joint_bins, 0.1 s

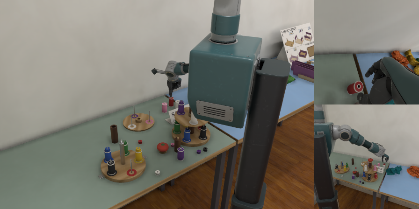R joints 13 58 -19 63 25 -60 77, 453 -638 91, -1 0 -100, 26 -97 0, 26, tips 15 18 124, 15 76 126, 6 43 74, -10 40 66, -22 39 60. Torso joints 869. Base. Camera -110 793 885, 36 -79 -50, -91 -41 -1

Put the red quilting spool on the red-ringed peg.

129 125 127 123 126 131 128 70 128 128 128 128 128 128 128 128 128 128 128 128 128 128 128 128 128 128 128
